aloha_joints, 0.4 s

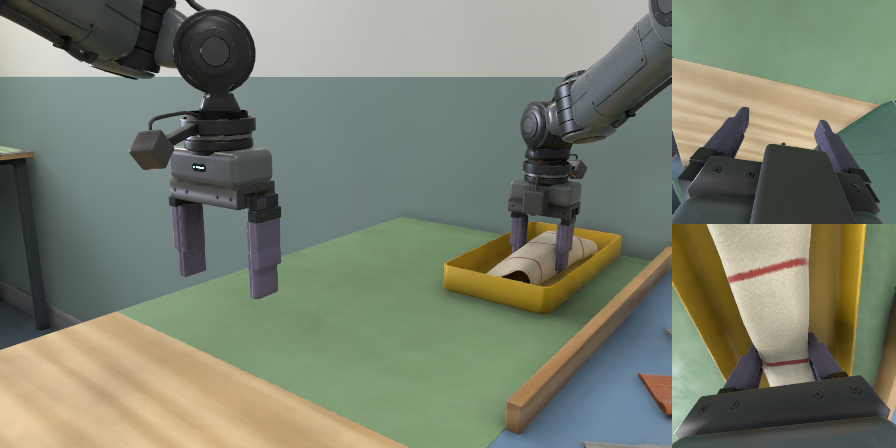R joints -25 -8 27 96 -14 -70 -123, 217 -364 26, 0 0 -100, -95 -32 0, 59. L joints -19 37 -35 120 -63 -72 39, 150 179 122, 0 0 -100, -94 -35 0, 94. Torso joints 658. Base. Camera -384 374 315, 83 -50 -25, -52 -85 -1
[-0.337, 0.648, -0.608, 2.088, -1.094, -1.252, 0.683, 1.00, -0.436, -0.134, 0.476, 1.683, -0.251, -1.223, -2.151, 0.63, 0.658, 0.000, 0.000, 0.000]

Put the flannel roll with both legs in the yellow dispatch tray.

[-0.337, 0.646, -0.607, 2.088, -1.096, -1.252, 0.683, 1.00, -0.443, -0.135, 0.489, 1.670, -0.262, -1.204, -2.153, 0.81, 0.658, 0.000, 0.000, 0.000]
